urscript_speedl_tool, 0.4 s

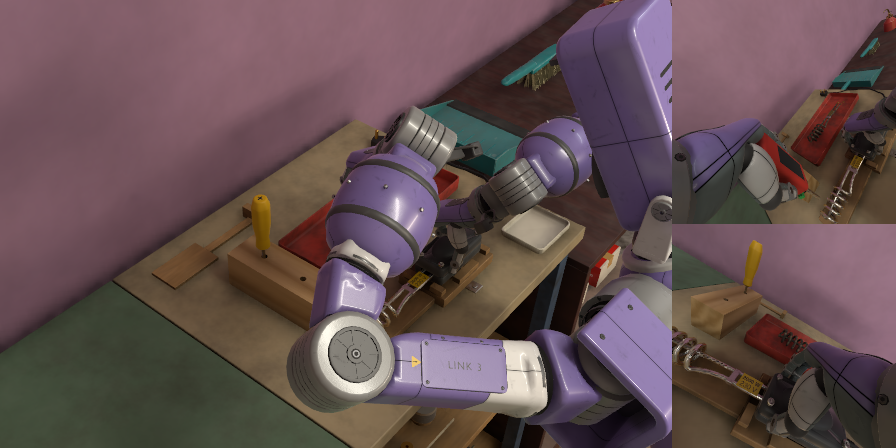R 195 1019 1130, -8 99 -6, -76 -1 66, 53, tips 15 13 125, 23 81 126, 6 81 125, -10 43 55. L 77 795 982, -2 100 3, 43 4 -90, 35, tips 14 -23 124, 23 -72 125, 5 -74 125, -13 -64 121. Base. Camera 1926, 1 64 77, 100 -2 0

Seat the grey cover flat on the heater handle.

speedl(in_tool([-0.003, -0.002, 0.008, 0.01, 0.06, 0.01]), a=5) # right
rq_move(153) # right
set_thumb([0.000, 0.000, 0.000]) # right
set_index([0.000, 0.000, 0.000]) # right
set_middle([0.000, 0.000, 0.000]) # right
set_ring([0.000, 0.000, 0.000]) # right
speedl(in_tool([0.000, 0.000, 0.000, 0.00, 0.00, 0.00]), a=5) # left
rq_move(203) # left
set_thumb([0.000, 0.000, 0.000]) # left
set_index([0.000, 0.000, 0.000]) # left
set_middle([0.000, 0.000, 0.000]) # left
set_ring([0.000, 0.000, 0.000]) # left
set_base([0.000, 0.000, 0.000])
